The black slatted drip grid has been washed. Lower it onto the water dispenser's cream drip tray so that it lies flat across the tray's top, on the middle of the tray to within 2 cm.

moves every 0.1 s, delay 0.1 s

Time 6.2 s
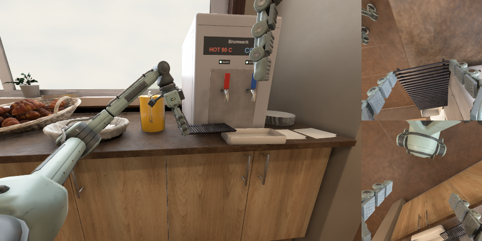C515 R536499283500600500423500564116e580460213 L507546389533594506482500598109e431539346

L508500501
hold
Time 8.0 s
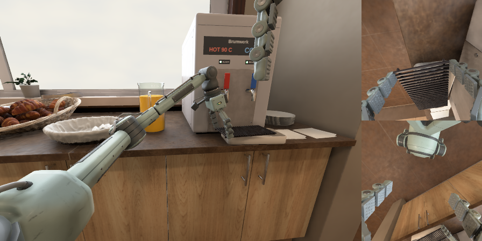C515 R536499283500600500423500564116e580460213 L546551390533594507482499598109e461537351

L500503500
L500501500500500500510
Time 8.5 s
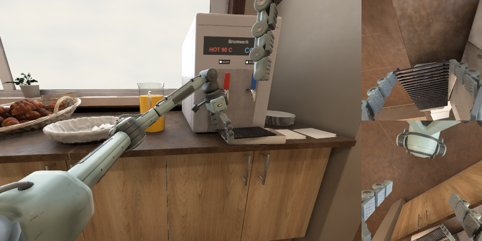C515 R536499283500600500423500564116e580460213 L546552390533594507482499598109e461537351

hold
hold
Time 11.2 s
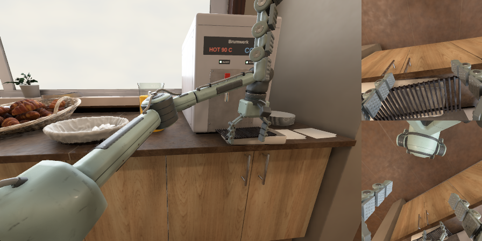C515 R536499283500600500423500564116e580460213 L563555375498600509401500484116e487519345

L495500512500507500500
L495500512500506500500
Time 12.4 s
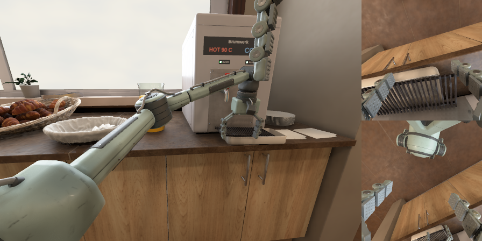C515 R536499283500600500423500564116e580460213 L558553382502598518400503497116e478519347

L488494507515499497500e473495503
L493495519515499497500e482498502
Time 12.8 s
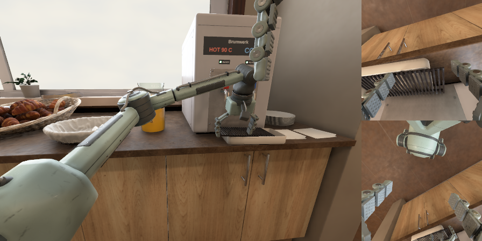C515 R536499283500600500423500564116e580460213 L554550388507591541400509497116e469518349

L500500528509500498500
L500499521507499498500
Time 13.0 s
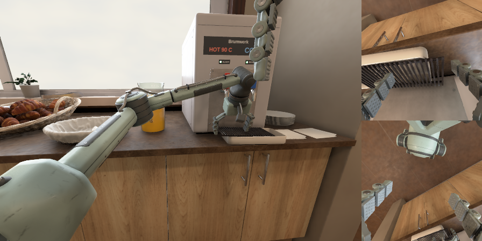C515 R536499283500600500423500564116e580460213 L554550395508588548401510497116e469518349

L500500514505499499500
L500500506503500500500
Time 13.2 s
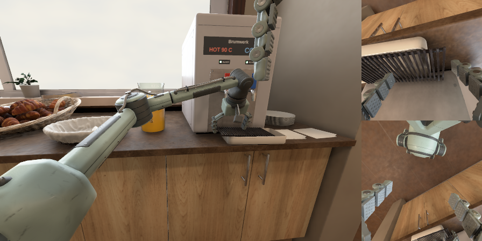C515 R536499283500600500423500564116e580460213 L554550399509585552401512497116e468519349

hold
hold
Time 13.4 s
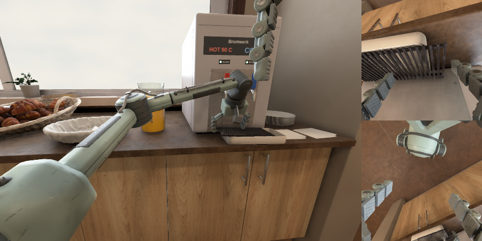C515 R536499283500600500423500564116e580460213 L554550400509584553401512497116e468519349

hold
L504500500
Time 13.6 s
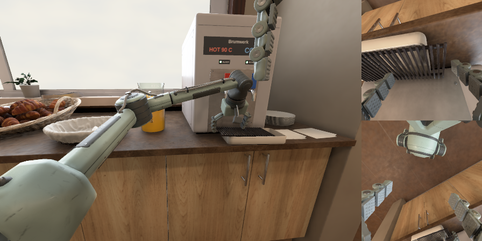C515 R536499283500600500423500564116e580460213 L554550400509584553401512497116e468519349

L509500501
L513500501
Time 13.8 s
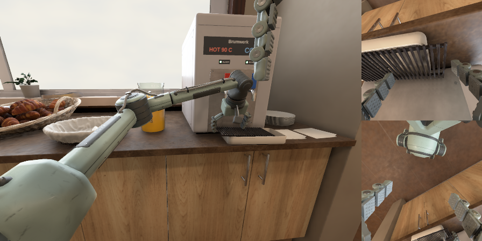C515 R536499283500600500423500564116e580460213 L555550400509584553401512497116e469519349

L515500501
L515500501500500499500
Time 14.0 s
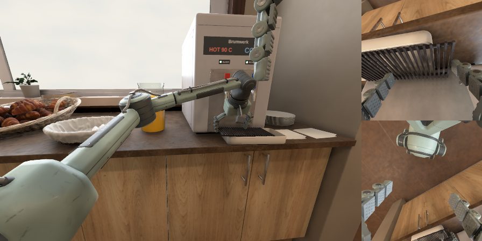C515 R536499283500600500423500564116e580460213 L558550400508584553401512497116e474519348

L515500501
L513500501
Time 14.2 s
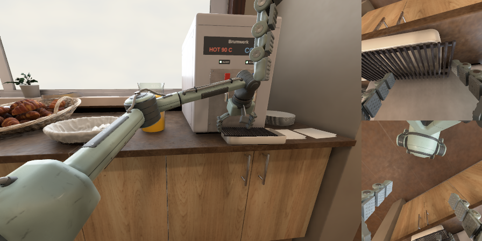C515 R536499283500600500423500564116e580460213 L562550401509584553401512497116e477519347

L511500501
L510500500
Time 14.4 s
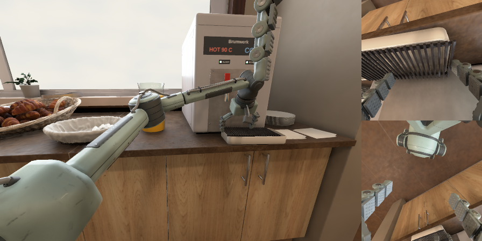C515 R536499283500600500423500564116e580460213 L565550401509584553401512497116e480518347

L508500500
L505500500
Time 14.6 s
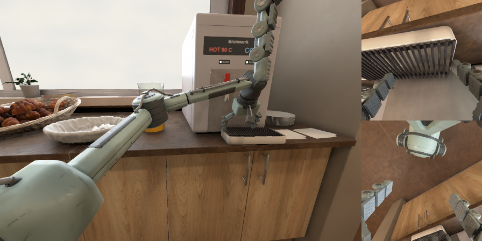C515 R536499283500600500423500564116e580460213 L566550401509584553401512497116e481518347

hold
hold
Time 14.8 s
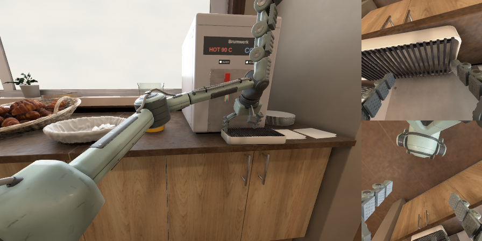C515 R536499283500600500423500564116e580460213 L567550401509584553401512497116e482518346

L498496497
L495491493
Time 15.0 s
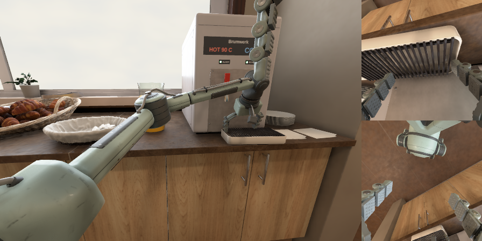C515 R536499283500600500423500564116e580460213 L567550401509584553401512497116e482518346

L493486485
L492483477
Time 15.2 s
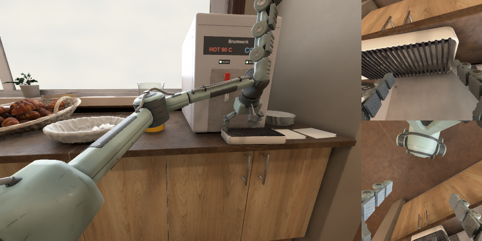C515 R536499283500600500423500564116e580460213 L566548399509584553401513498116e481518346

L492481469e489487499
L491480463
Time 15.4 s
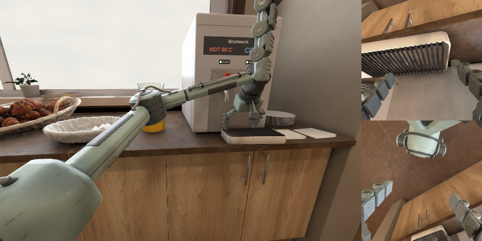C515 R536499283500600500423500564116e580460213 L565545394510584553401513498116e478516347

L491479460
L491480460
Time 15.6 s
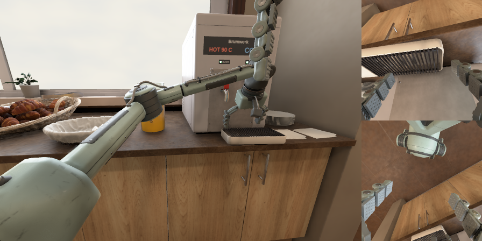C515 R536499283500600500423500564116e580460213 L562539384510584554401513498116e475512346

L492482465
L494485472e496484495
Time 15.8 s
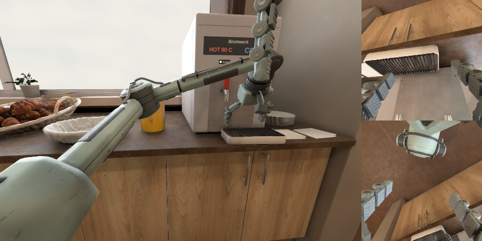C515 R536499283500600500423500564116e580460213 L560535375510584554401513498116e473510346

L496490479e496482494
L497493486e497488496
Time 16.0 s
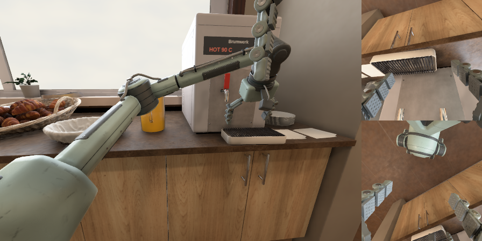C515 R536499283500600500423500564116e580460213 L559531370510584554401513498116e472506344

L498497493e499494498
hold
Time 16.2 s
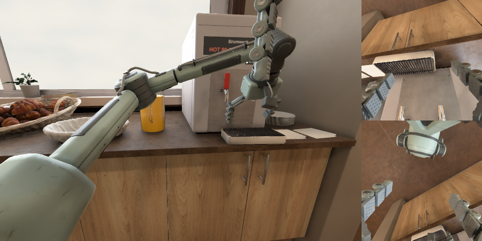C515 R536499283500600500423500564116e580460213 L558530367509584553401513498116e472505344

L500500500
hold
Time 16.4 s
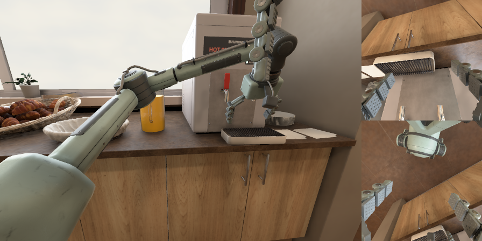C515 R536499283500600500423500564116e580460213 L558530367509584553401513497116e472504344

hold
hold
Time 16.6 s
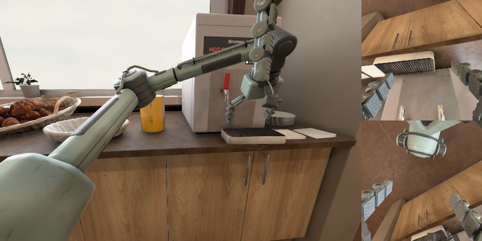C515 R536499283500600500423500564116e580460213 L558530367509584553401513497116e472504344

hold
hold
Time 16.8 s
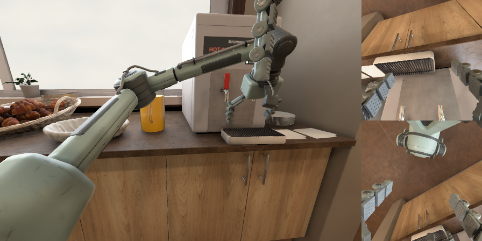C515 R536499283500600500423500564116e580460213 L558530367509584553401513497116e472504344

hold
hold
